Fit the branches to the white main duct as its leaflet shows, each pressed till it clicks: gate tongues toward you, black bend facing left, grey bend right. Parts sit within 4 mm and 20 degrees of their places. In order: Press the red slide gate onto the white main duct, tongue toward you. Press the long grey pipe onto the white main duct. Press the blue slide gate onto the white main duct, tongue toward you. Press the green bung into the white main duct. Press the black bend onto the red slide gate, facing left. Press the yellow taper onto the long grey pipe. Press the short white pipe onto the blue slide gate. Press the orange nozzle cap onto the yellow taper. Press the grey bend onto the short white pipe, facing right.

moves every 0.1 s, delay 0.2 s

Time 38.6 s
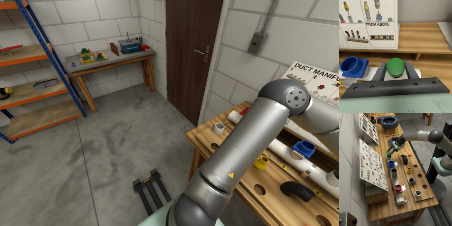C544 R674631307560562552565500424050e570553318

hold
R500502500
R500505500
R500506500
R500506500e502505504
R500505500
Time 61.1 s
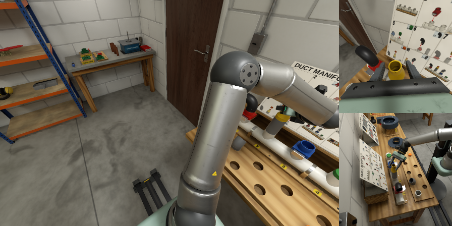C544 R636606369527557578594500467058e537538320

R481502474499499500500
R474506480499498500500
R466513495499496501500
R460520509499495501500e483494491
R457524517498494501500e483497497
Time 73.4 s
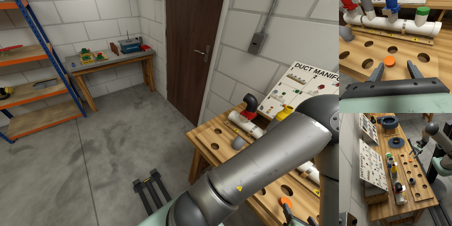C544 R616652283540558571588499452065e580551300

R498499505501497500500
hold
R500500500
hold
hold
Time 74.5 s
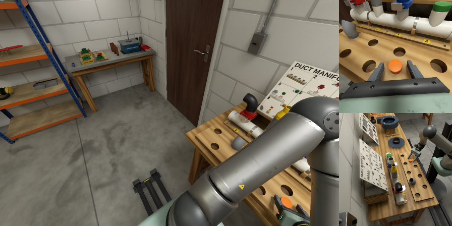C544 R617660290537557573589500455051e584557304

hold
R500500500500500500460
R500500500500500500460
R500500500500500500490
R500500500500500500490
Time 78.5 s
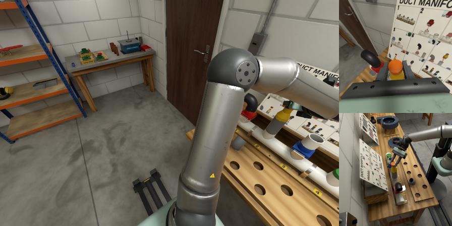C544 R635598367527557577594500467038e534536318

R500504499
R500505500
R500506500e501503506
R500507500
R500509500
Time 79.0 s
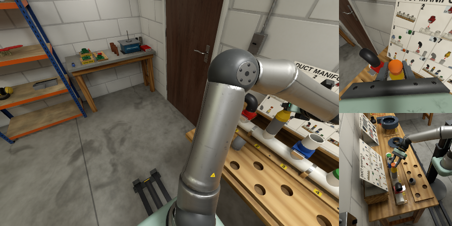C544 R635601367527557577594500467038e534537320

R500509500
R500506500
R500504500
R500503500
hold
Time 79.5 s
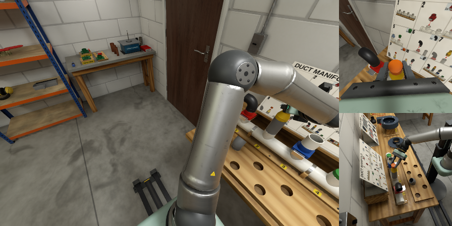C544 R636602367528556578594500467038e535537320

hold
R500500500500500500500
hold
hold
hold
R500500500500500500527
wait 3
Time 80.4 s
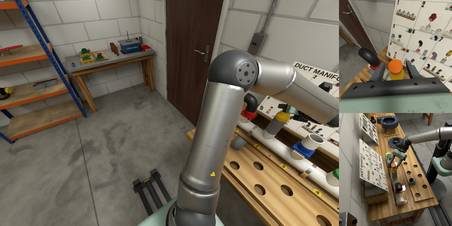C544 R635602367528556578594500467065e535537320

R499499496499500500500
R495495486
R489491478498497501500
R483491474497491501500
R478496476495485502500
R475504485492479502500e508500498
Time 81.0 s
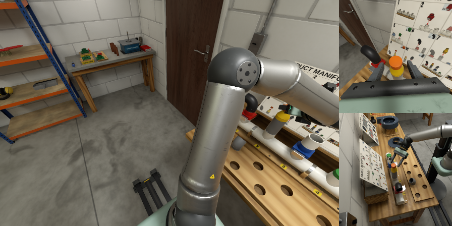C544 R632600360524558577595500470065e533533313

R474511493489474501500e512506509
R473515496488471500500e513509511
R473515495489470499500
R474515495489471498500
R475515495489471497500
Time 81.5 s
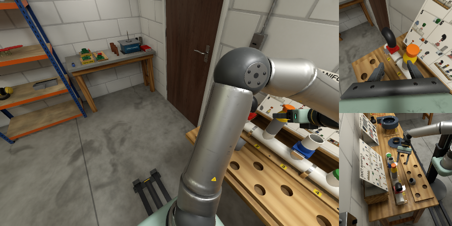C544 R618604354491572569599499514065e538535315

R476515495490471496500
R477515495490470495505
R479516496491471493500
R482518497492471492500e493505512
R485519498493471492500e491506513
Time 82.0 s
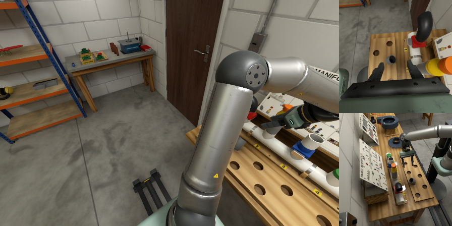C544 R604613351465586537573499569070e538537319

R488521499493472491500
R490522500495472490500
R491523502496471490504
R493525503497471489500
R494525505498472489500
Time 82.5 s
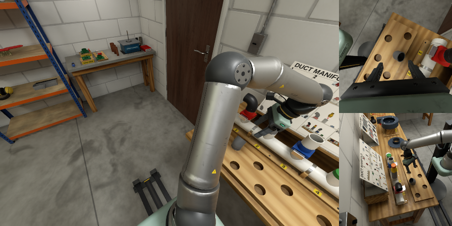C544 R598623350468594511531499595070e532539324

R495524505500472489500
R495524505501472489504
R495524506502472489500
R495523507503473489500
R496521506504477491500e492497498
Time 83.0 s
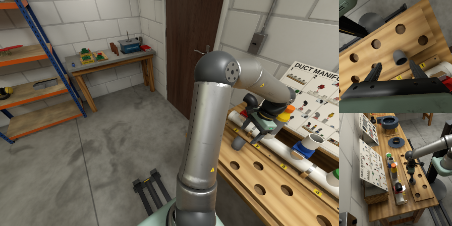C544 R594639353489599497471500596078e526539325

R497518504503483494500
R498514503502490496500
R499509501501495498500
R500505500
hold
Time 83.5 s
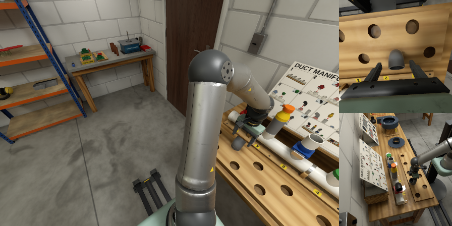C544 R593647356500600500446500584078e524539325

hold
R500509501
R500518501
R500522500
R500521500
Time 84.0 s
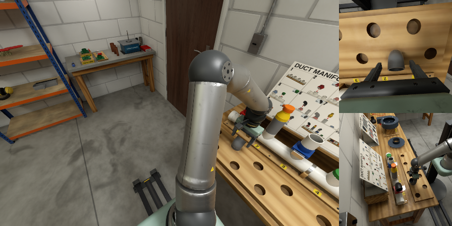C544 R593652356500600499445500584078e525540327

R500517500501501500500
R500511500501501500486
R500505500500500500500
R500503500500500500460
R500501500500500500460
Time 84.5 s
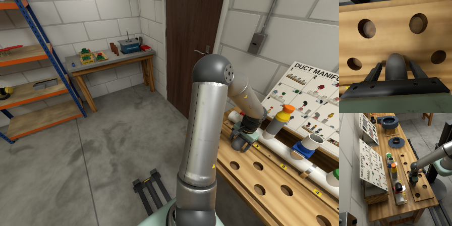C544 R593660356500600500446500584064e528543331

R500501500500500500490
R500501500500500500490
R500499500500500500490
R500490500
R501478500
R504467498500503500500
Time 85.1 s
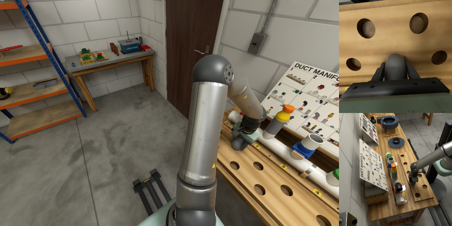C544 R593660356500600500446500584053e527543330

R508460495500508500500
R516457490500516500500e494491487
R525458486500523500500
R530462483500527500500
R533463481500530500500
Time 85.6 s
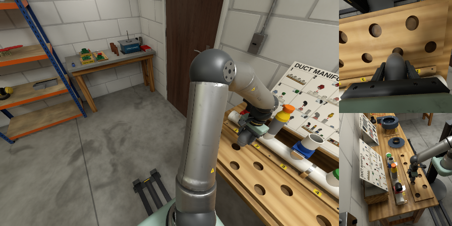C544 R600637352500600500466500594053e525537322

R534465481500531500500
R534467481499530500500
R535468482500530500500
R537469483500530500500
R541472484500531500500
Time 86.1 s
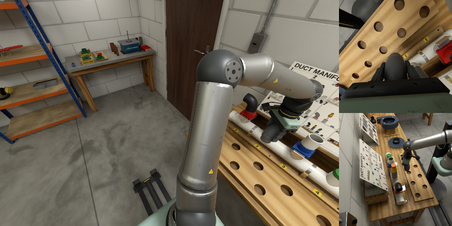C544 R616619342500600500518500598053e532539324

R544476488500530500500e536521514
R547481492500529500500
R548487495500527500500
R544494497500523500500
R536500499501518499500
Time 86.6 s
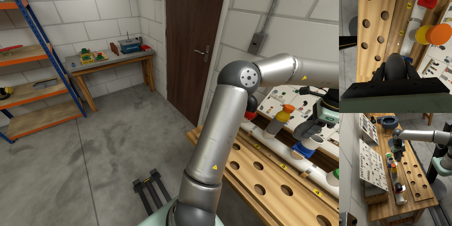C544 R640606336500600499569501573053e553551330

R522504500501511499500
R510506499501505500500
R504505500500502500500
hold
hold
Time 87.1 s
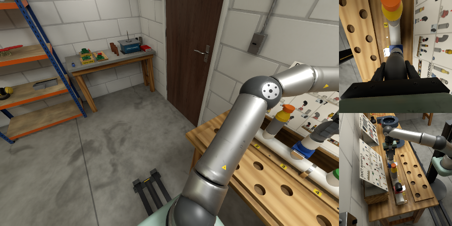C544 R654607335499600500584500554053e564557329

hold
R500502501
R501505501
R501506501
R500505500
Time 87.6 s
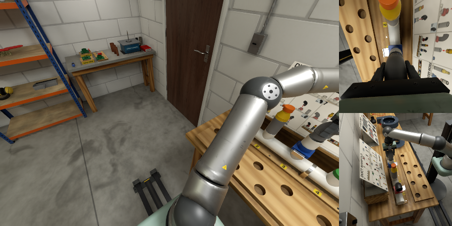C544 R654608335500600500584500554053e565558330

R499505500
R500504500
R500504500
R500505500
R500508500
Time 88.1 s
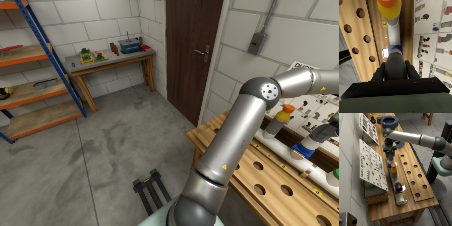C544 R654611335500600500584500554053e564558330

R500510500
R500511500
R500510500
R500505501
R500503501
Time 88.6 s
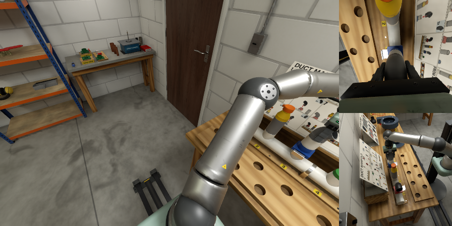C543 R654614335500600500584500554053e564559331

R500502501500500500500
hold
hold
R500500500
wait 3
R500500500500500500525
hold
hold
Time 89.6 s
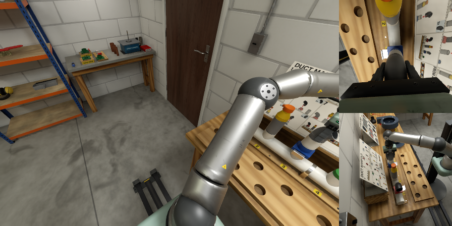C544 R654614335500600500584500554078e564559331

hold
R500496500
R500485501
R499473500
R496462497
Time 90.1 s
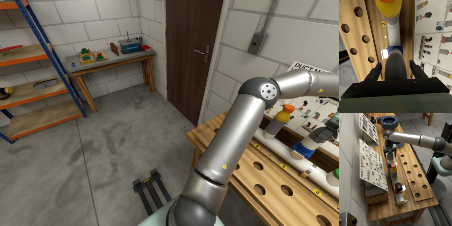C544 R654610335500600500584500554078e564558330

R489460492
R476468484
R465477478e464474495
R460482474e458473493
R460485475e459474488
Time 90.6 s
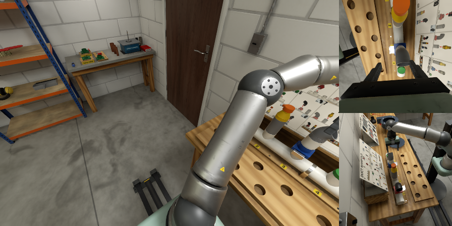C544 R642593327500600500584499554078e555548325

R465485477
R474486483
R483490489
R490495494
hold
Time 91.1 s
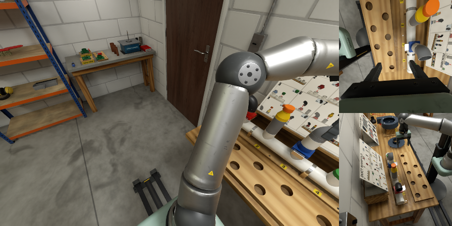C544 R628586318500600500584499554078e538537319

R500500499
hold
hold
hold
hold
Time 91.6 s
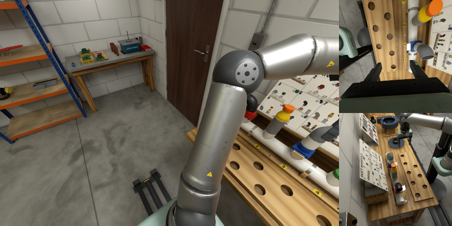C544 R627586318500600500584500554078e537536318

hold
hold
hold
hold
hold
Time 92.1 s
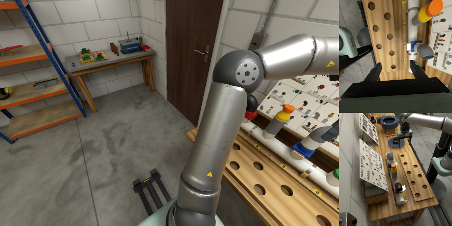C544 R627586318500600500584500554078e537536318

done
